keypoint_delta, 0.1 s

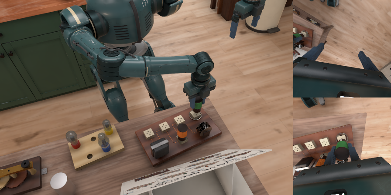R 144 774 624, 0 100 0, 91 0 43, 36. L 338 590 838, 0 100 0, 83 0 55, 110. Base. Camera 884, -6 76 65, 100 7 0

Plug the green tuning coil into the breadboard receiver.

R497506501533500515467500484 L500500500
